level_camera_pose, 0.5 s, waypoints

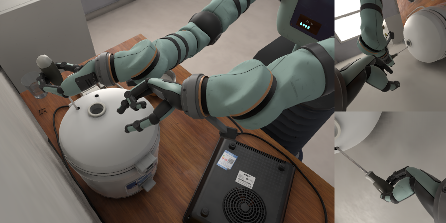R -238 383 382, -83 11 55, -54 11 -83, 23, tips 13 20 104, 21 55 106, 6 56 105. L -65 351 247, -81 47 -36, 41 0 -91, 15, tips 13 -20 104, 13 -59 105, 5 -37 62. Camera 778, 1 80 59, 100 -1 0
R440596345417511555446511417023t500500500i500500500m500500500 L484588312419547464541500409015t500500500i500500500m500500500

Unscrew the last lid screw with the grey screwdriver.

R440597346417511555446511417008t504518495i498491497m499492497
